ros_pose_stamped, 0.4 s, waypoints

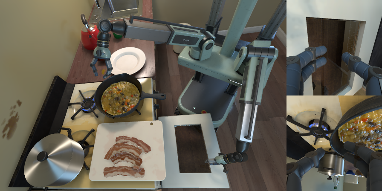R 694 -480 1050, 64 11 -76, -36 92 -17, 34, tips 0 -26 146, 12 25 147, -12 25 147. L 631 240 400, 33 -47 -82, 47 -67 57, 27, tips 0 22 145, 12 -22 147, -12 -22 147. Camera 935 82 1623, -36 -41 -84, -57 81 -15
right_pose: {position: {x: 0.6937, y: -0.4804, z: 1.0500}, orientation: {x: -0.203, y: 0.916, z: -0.018, w: 0.345}}
right_gripper: {position: 0.0345}
right_thumb: {thumb_x: 0.0000, thumb_y: -0.0265, thumb_z: 0.1457}
right_index: {index_x: 0.0115, index_y: 0.0251, index_z: 0.1466}
right_middle: {middle_x: -0.0115, middle_y: 0.0251, middle_z: 0.1466}
left_pose: {position: {x: 0.6306, y: 0.2397, z: 0.3997}, orientation: {x: 0.910, y: 0.287, z: 0.091, w: 0.285}}
left_gripper: {position: 0.0272}
left_thumb: {thumb_x: 0.0000, thumb_y: 0.0225, thumb_z: 0.1455}
left_index: {index_x: 0.0115, index_y: -0.0217, index_z: 0.1467}
left_middle: {middle_x: -0.0115, middle_y: -0.0219, middle_z: 0.1466}

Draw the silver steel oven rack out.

right_pose: {position: {x: 0.6937, y: -0.4803, z: 1.0500}, orientation: {x: -0.203, y: 0.916, z: -0.018, w: 0.345}}
right_gripper: {position: 0.0343}
right_thumb: {thumb_x: 0.0000, thumb_y: -0.0264, thumb_z: 0.1458}
right_index: {index_x: 0.0115, index_y: 0.0249, index_z: 0.1468}
right_middle: {middle_x: -0.0115, middle_y: 0.0249, middle_z: 0.1468}
left_pose: {position: {x: 0.6580, y: 0.0857, z: 0.4599}, orientation: {x: 0.862, y: 0.273, z: 0.127, w: 0.407}}
left_gripper: {position: 0.0270}
left_thumb: {thumb_x: 0.0000, thumb_y: 0.0224, thumb_z: 0.1455}
left_index: {index_x: 0.0115, index_y: -0.0214, index_z: 0.1465}
left_middle: {middle_x: -0.0115, middle_y: -0.0219, middle_z: 0.1468}
